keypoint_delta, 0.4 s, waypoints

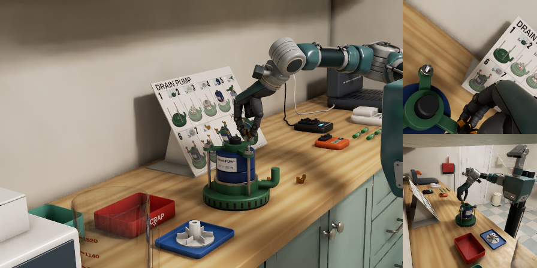R 112 355 1419, 1 100 0, -79 1 62, 9, tips 15 35 124, 24 57 125, 6 59 126, -10 40 61, -21 40 55. Camera 523, -1 25 97, 100 3 0

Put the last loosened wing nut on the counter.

R515479500493501508502500490t501507498i500498499m500496498r500501498l500501498
